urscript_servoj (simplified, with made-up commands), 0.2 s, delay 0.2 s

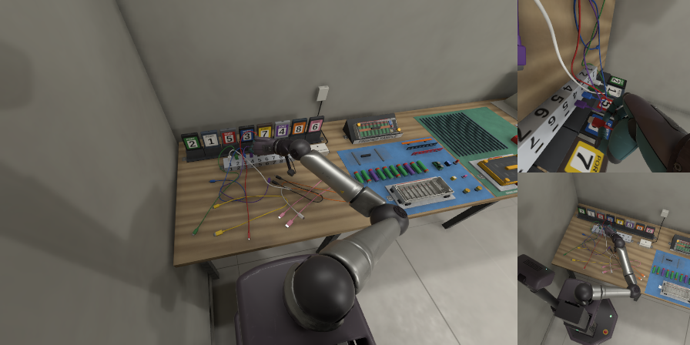R joints 65 110 95 100 87 -32 89, 662 12 114, 89 3 -46, -5 100 -4, 4, tips 18 34 107, 18 60 109, 6 45 62, -11 43 55, -22 42 50. Torso joints 684. Base. Camera 16 138 762, 60 -12 -79, -19 -98 0
servoj([1.1288, 1.9160, 1.6519, 1.7538, 1.5110, -0.5585, 1.5552])
rq_move(245)
set_thumb([0.018, 0.034, 0.107])
set_index([0.018, 0.060, 0.109])
set_middle([0.006, 0.045, 0.062])
set_ring([-0.011, 0.043, 0.055])
set_little([-0.022, 0.042, 0.050])
set_torso([0.684])
set_base([0.000, 0.000, 0.0000])

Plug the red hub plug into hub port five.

servoj([1.1418, 1.9703, 1.5405, 1.7027, 1.5669, -0.3905, 1.3656])
rq_move(255)
set_thumb([0.019, 0.045, 0.101])
set_index([0.020, 0.048, 0.102])
set_base([0.000, 0.000, 0.0001])
